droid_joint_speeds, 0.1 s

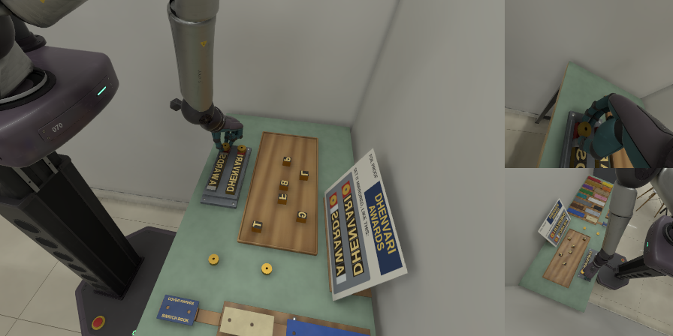R joints -18 71 17 114 -24 -31 -30, 332 293 52, 1 -1 -100, 29 96 0, 23, tips 15 25 124, 24 64 126, 6 63 126, -10 40 66, -22 39 59. Torso joints 866. Base. Camera 546 -294 610, -14 67 -73, 98 22 1

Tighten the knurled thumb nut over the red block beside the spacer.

[0.02, -0.01, 0.00, 0.01, -0.02, 0.00, 0.00, 0.86, -0.001, 0.084, -0.020, -0.008, -0.039, -0.018, -0.001, -0.034, -0.017, 0.000, 0.001, -0.024, 0.008, 0.000, -0.010, 0.000, 0.000, 0.000, 0.00]
